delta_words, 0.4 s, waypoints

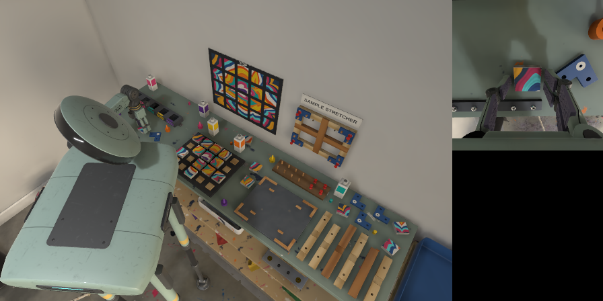R -529 1134 1135, 0 100 0, 75 0 -66, 62. Base. Camera 1162, -3 77 64, 100 4 0

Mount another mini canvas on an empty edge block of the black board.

R down 6 close 20 B500500500
